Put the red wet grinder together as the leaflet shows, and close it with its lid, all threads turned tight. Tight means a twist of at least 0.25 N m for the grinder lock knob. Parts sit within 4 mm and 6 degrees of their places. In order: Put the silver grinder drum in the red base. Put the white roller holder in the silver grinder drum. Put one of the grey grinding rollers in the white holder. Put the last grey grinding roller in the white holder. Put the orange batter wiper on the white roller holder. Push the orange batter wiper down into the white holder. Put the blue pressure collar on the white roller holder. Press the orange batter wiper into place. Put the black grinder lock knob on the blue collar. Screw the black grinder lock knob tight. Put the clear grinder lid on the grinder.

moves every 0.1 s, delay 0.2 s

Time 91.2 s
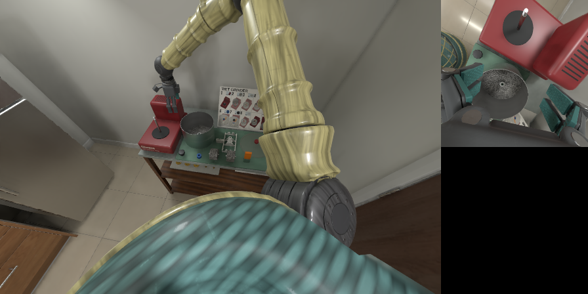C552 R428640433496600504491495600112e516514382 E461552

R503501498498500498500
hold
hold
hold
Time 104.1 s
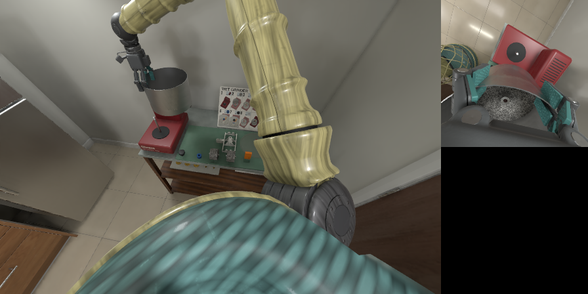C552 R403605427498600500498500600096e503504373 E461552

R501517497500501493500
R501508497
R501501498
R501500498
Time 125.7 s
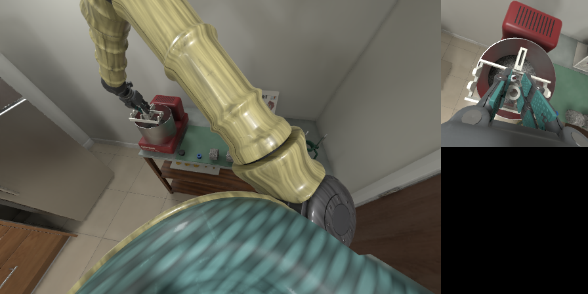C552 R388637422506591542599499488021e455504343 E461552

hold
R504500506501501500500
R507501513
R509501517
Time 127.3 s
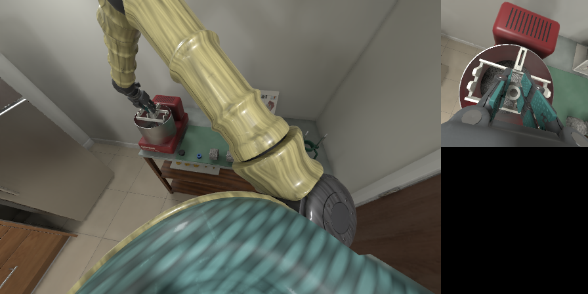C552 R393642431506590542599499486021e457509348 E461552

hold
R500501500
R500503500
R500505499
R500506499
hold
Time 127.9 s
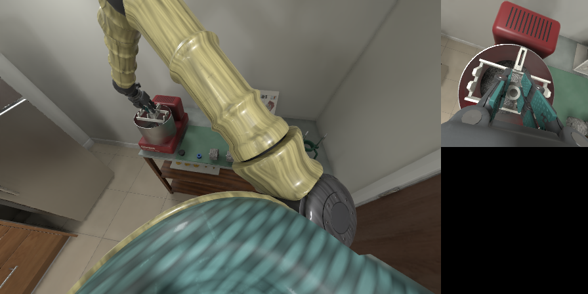C552 R393643431506590542599499486021e456510349 E461552

hold
hold
hold
R500510500
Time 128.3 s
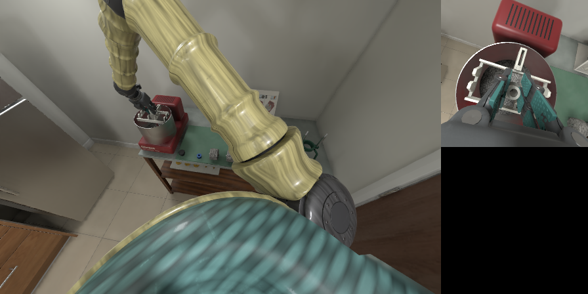C552 R393645431506590542599499486021e456510349 E461552

R499521500
R499531499
R500533499
R500532499e486522501
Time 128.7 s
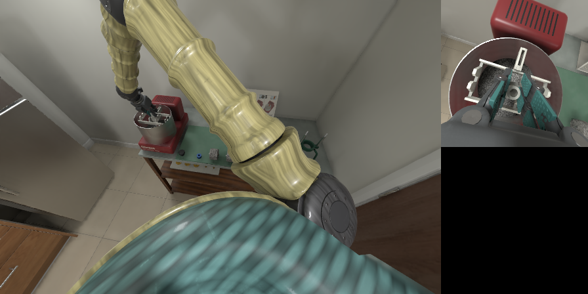C552 R393653431506590542599499486021e453516350 E461552

R500527499
R500521499
R500514499
R500508499
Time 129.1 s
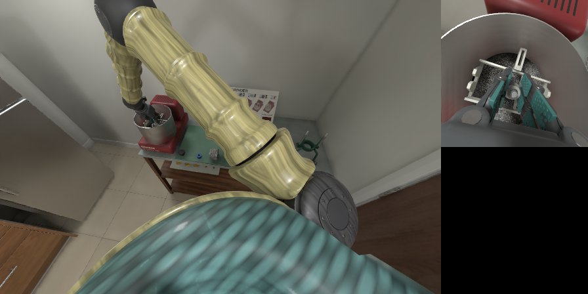C552 R393665431507590542599499486021e449523351 E461552

R500505500500500500526
hold
R501501499
hold
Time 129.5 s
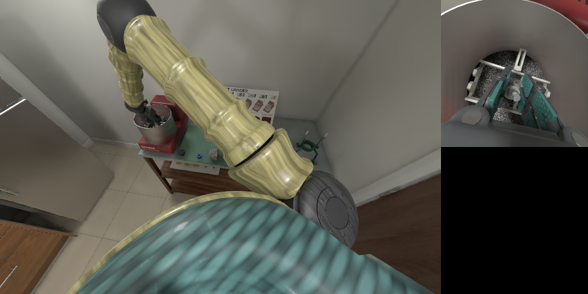C552 R393668431506590542599499486033e447526352 E461552

hold
hold
R500487500
R500472500
R500457499
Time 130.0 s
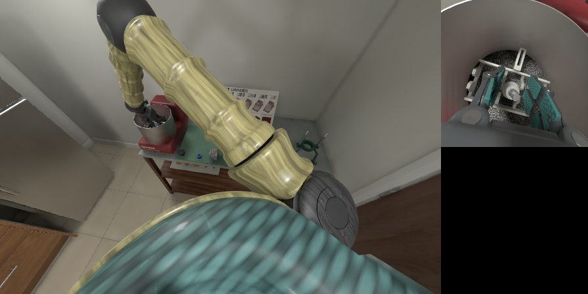C552 R393669431506590542599499486047e447526352 E461552

R501450498e516467493
R503452499e515468491
R506461496501500499500e514471490
R516470489e512470485
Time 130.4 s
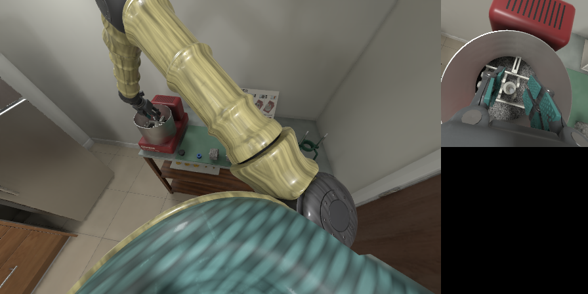C552 R393649430506590543599500486047e454511348 E461552

R524478484501500500500e511469482
R518487488501500500500e514481495
Re518495513
Re520503522
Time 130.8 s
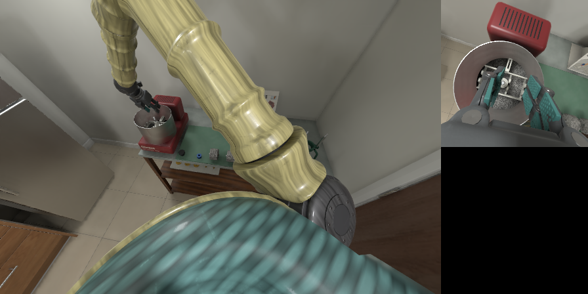C552 R400637425506589544599500486047e460500343 E461552

R500502503e521504523
Re522505524
Re523507524
Re523509524
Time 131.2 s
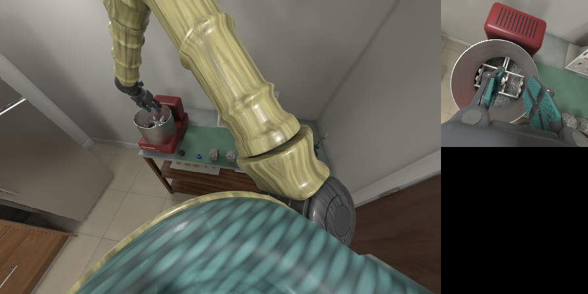C552 R401638425507590544599499486047e469501352 E461552

R500501501e524510525
Re524512525
R501500500e524514525
Re524516525
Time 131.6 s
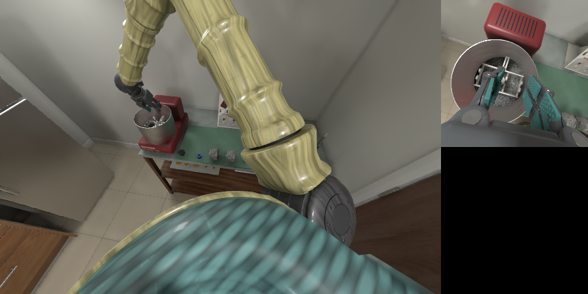C552 R401637425507589544599499486047e477504361 E461552

Re524517524
Re523520524
R500501501e522521523
R501501500500501500500e521523522
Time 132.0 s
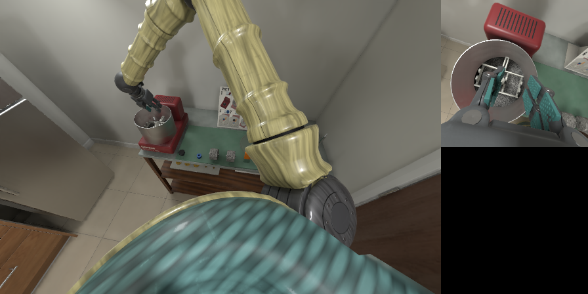C552 R401637425507590544599499487047e490513374 E461552

R501500500e521525521
Re521526520
Re519527519
Re518527517
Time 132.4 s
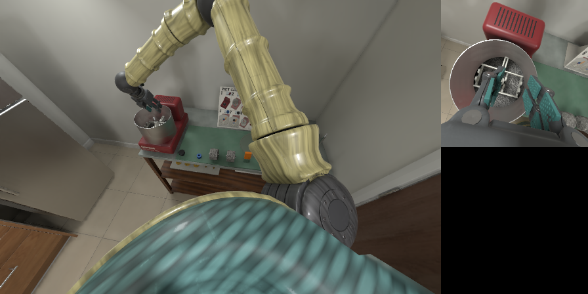C552 R401637425507590544599499486047e497521381 E461552

Re517529516
Re516530515
R501501500e515531514
Re514530512
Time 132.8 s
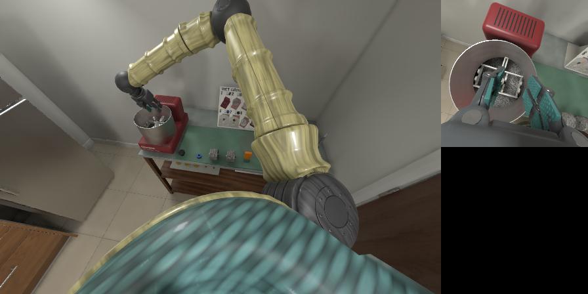C552 R401637425507590544599499486047e506536390 E461552

Re512532511
R501500498500500500529e512532510
R516501489501500500500e521519508
R534502478502500500500e534503506
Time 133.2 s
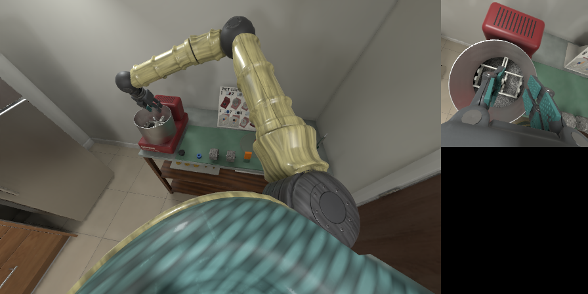C552 R401637425507590544599499486047e511547394 E461552

R544503470503500500500
R546507469503500500500
R544513470502500499500
R543517471502500499500
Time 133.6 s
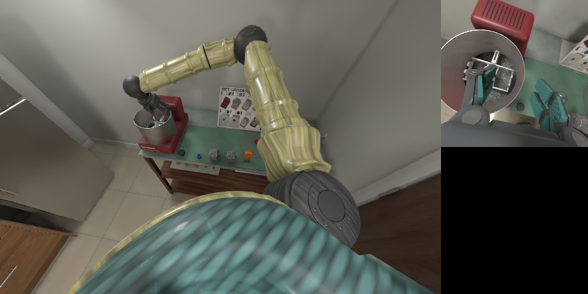C552 R413638417507588547599500486076e524551397 E461552

R543518471502501499500
R543519471502501499500e529509501
R542520471502500499500
R542522472502500499500
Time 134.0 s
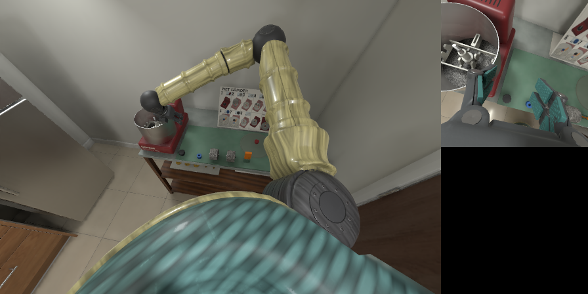C552 R433644404507586550599500486076e539551397 E461552

R541523472502500499500
R541525472502501499500
R540526473502501499500
R539528474502500499500
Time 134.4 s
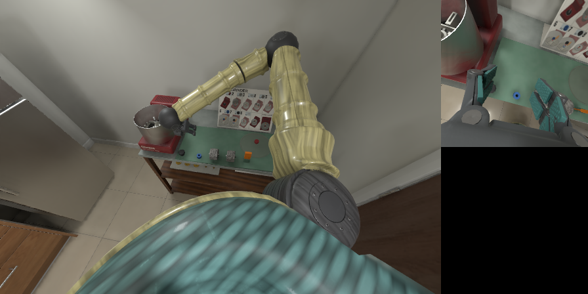C552 R451653392507584554599500487076e551556397 E461552

R538530475502500499500e518520500
R537531476502500499500e514523499
R532530479502500499500e508522499
R525528482502500499500e504521500
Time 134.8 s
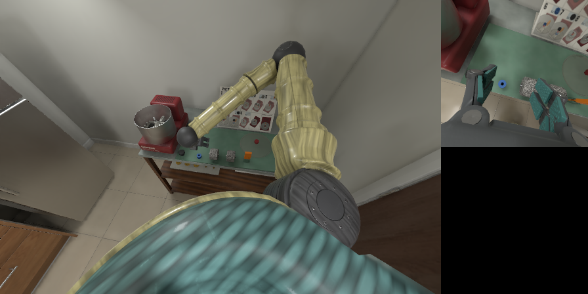C552 R469666381507582556599500486076e560563397 E461552

R517522488e500515500
R510516493e500510500
R505510496
R504506497
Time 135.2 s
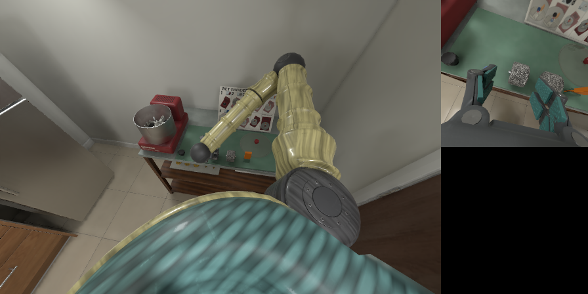C552 R480678373508580559599500487076e562572397 E461552

R502502498
hold
R499500500501500500500
R499500500
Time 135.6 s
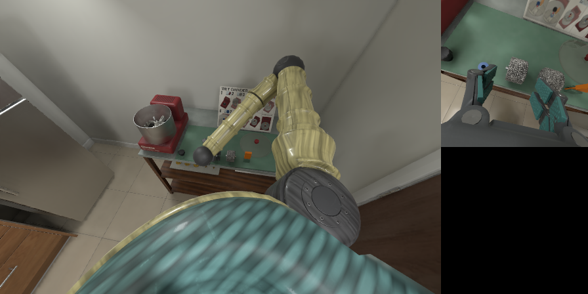C552 R482680372508581559599500486076e563573397 E461552

hold
R500500500
R502507505
R504515512
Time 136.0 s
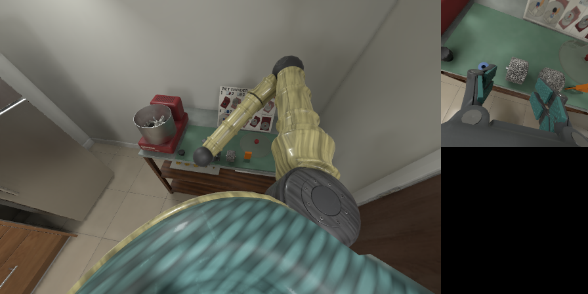C552 R482681372508580559599500486076e562573397 E461552

R505521517500501500500
R505523518
R504520515
R503515510
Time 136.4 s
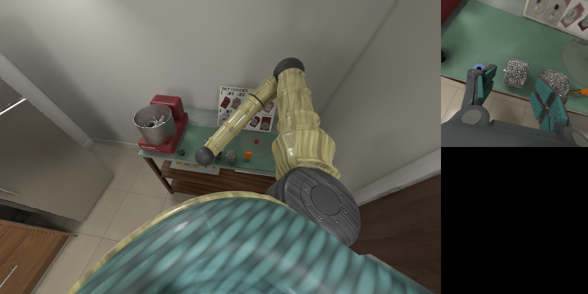C552 R483686376509580559599500486076e564575397 E461552

R501509506
R500505504500500500460
R500502502500500500460
R500501500500500500460
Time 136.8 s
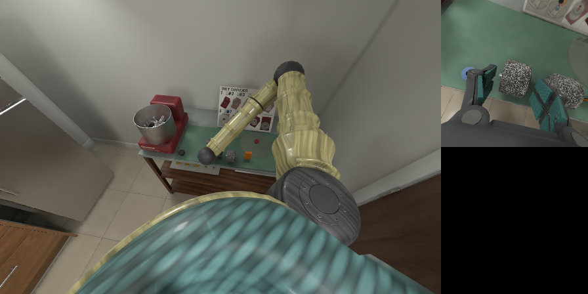C552 R485694382509580559599500485076e565578397 E461552

R500500499500500500460
R500500499500500500490
R500500499500500500490
R500500499500500500490
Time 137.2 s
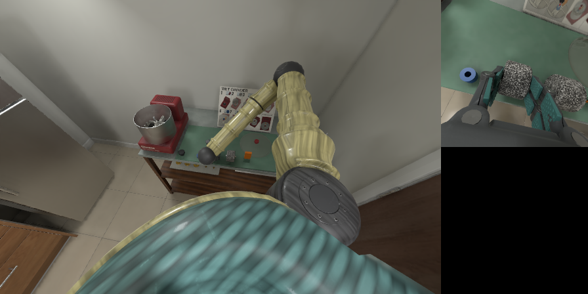C552 R485694382509580559599500485051e565578397 E461552

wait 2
R496488501498500500500
R491474503497500500500
R483460507496500501500
R477452508495500501500
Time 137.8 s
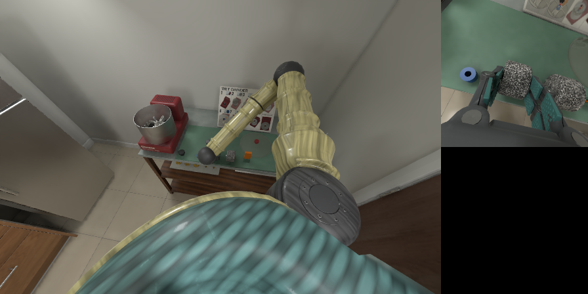C552 R484691382509581558599499485051e566575396 E461552

R472449511495500501500
R470451513495500501500
R468454513494501501500
R467456514494501501500
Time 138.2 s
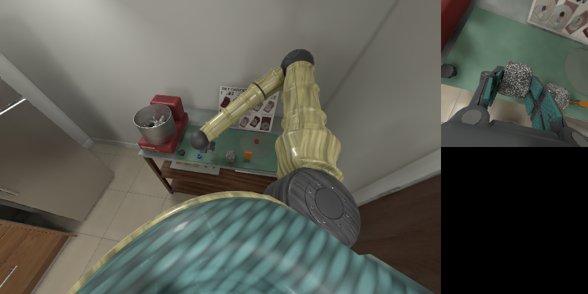C552 R476675386508586551599499486051e568566395 E461552

R465457515495500501500
R463458515495500502500e484483500
R462461516494500502500e482486501
R461464516494500501500
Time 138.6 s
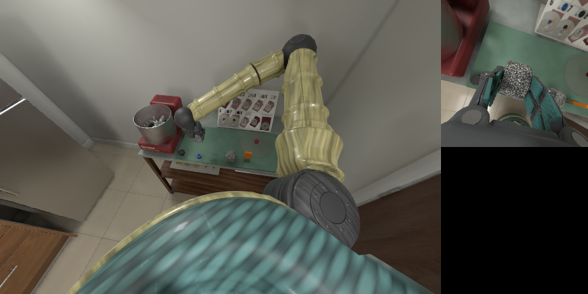C552 R461656392507590542599499485051e564555395 E461552

R459466517495500501500
R458468517495500502500
R457469518495500502500
R456472519494500501500
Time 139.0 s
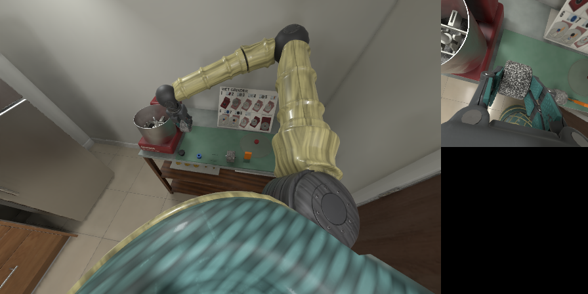C552 R444642400506594532599499484051e554549396 E461552

R455475519494500501500e464497501
R453478520495500502500
R453481520495500502500
R453484520495500502500
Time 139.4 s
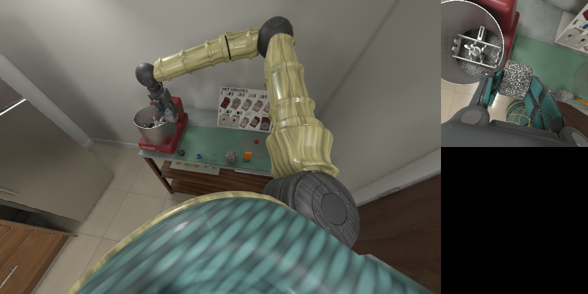C552 R425630409505597522599499484051e539546396 E461552

R452488520495500501500
R451492521494500501500
R451499521494500502500
R453507520495500502500
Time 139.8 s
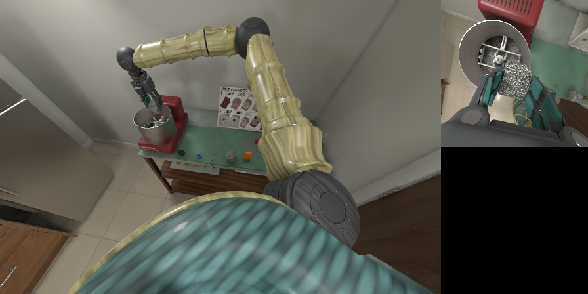C552 R404623418503599513599499484051e519546395 E461552

R461516517496500501500
R471525512496501501500
R484534507497501501500e479528498
R494540504
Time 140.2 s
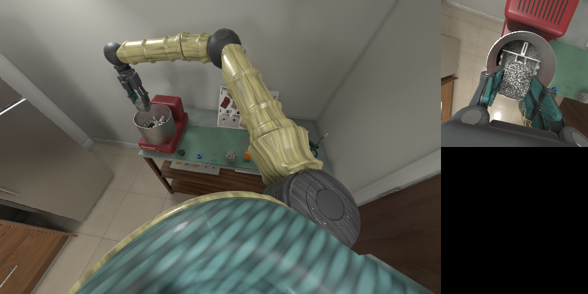C552 R383627427501600503599499485051e497553392 E461552

R500539502
R501534499
R501524498
R501513499
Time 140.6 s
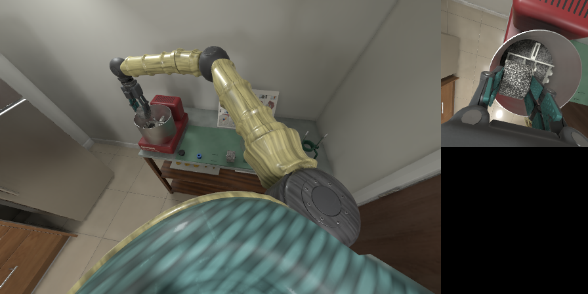C552 R378644429500600500599500484051e490565391 E461552

R501506499
R501504499
hold
hold
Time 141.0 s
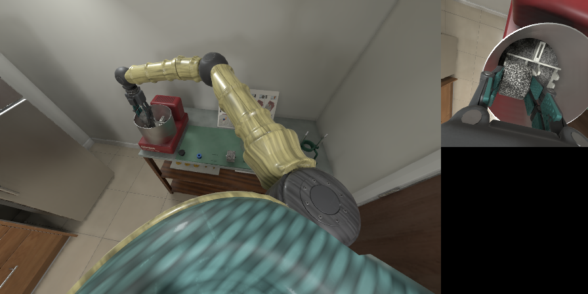C552 R378652429500600500599500484051e490569392 E461552

R500497499
hold
hold
hold
hold
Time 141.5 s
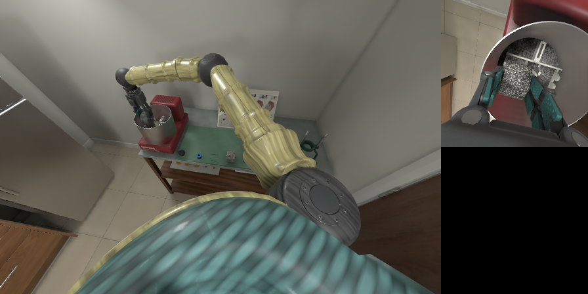C552 R378653429500600500599500484051e490569392 E461552

hold
R501496499
hold
R500497500
hold
R499503499
R499511499
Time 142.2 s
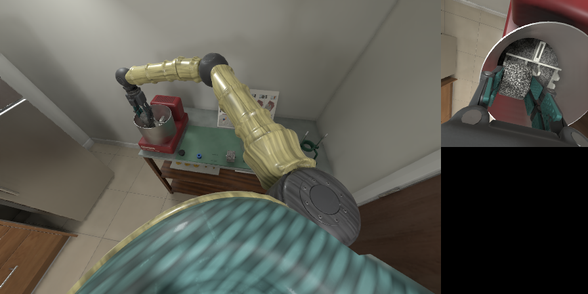C552 R379653430500600500599500484051e490569392 E461552

R499519500
R499523501500500501500
R500523500
R500518499
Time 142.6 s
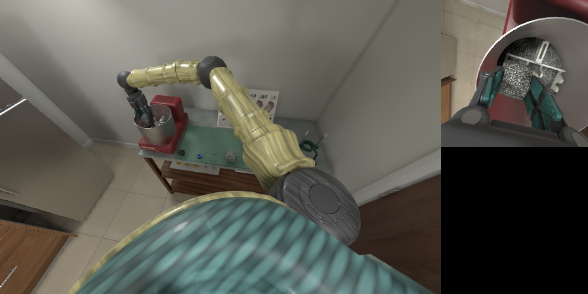C552 R378658430500600500599500484051e489572391 E461552

R500513499
R500511498
R500507499
R500504499
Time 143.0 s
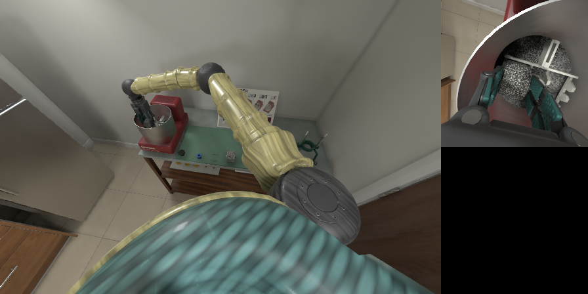C552 R378669430500600500599500484051e487578391 E461552

R500501499
R500501499
hold
hold
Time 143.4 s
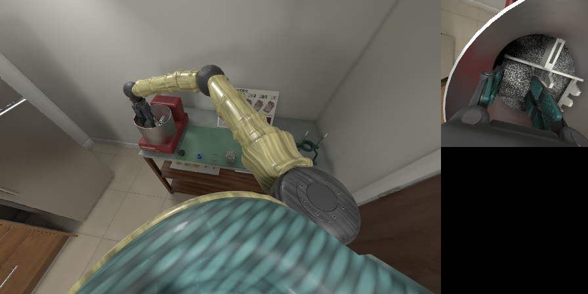C552 R378671430500600500599500484051e487579391 E461552

R500502499499500500510
R499502499500500500507
hold
R499497500
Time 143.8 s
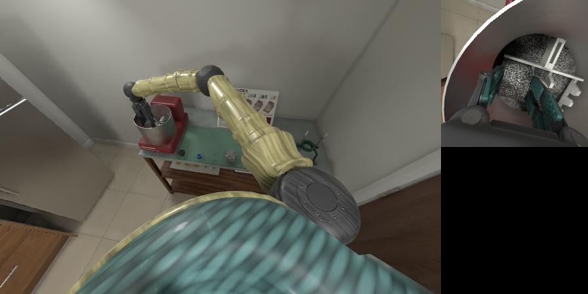C552 R378671430500600500599500484061e487579391 E461552

R500485500
R500472500
R501459499
R501451498
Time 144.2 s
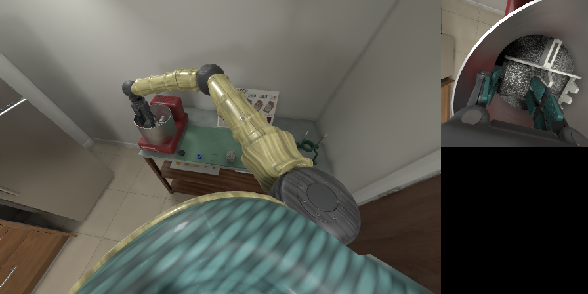C552 R378665430499600500599501484059e488576391 E461552

R503450498
R507455497501500499500
R518463493502500499500
R530471487503499499517e537479509
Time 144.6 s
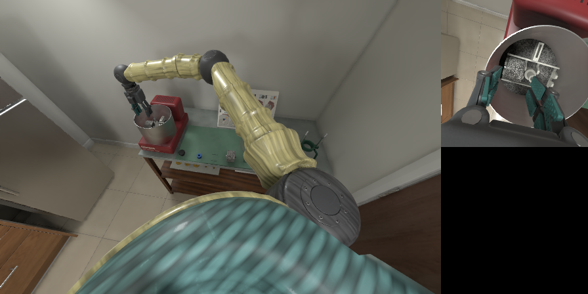C552 R379647430499600501599501484059e491567392 E461552

R541483483503499499500
R547493480502500499500
R549502479502500499500
R549507479503500499500
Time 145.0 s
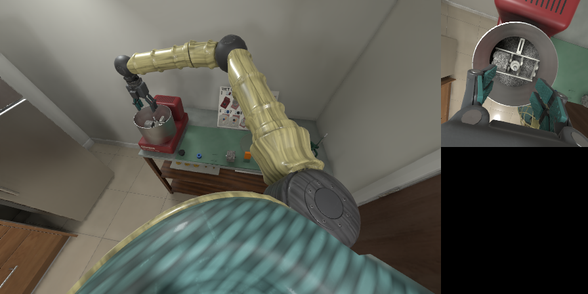C552 R393636423501600506599500485075e505557395 E461552

R549511479503500499500
R548513479502500499500
R548515479502500499500e545503501
R548516479503500499500e544506500
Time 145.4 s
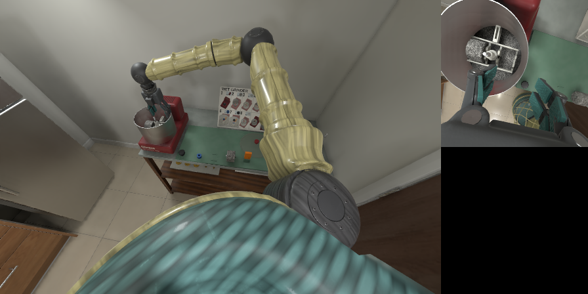C552 R415639414501599511599501485076e528553398 E461552

R548518479503500498500e542507499
R547519479503500498500
R546520480503500499500
R546520480503500499500
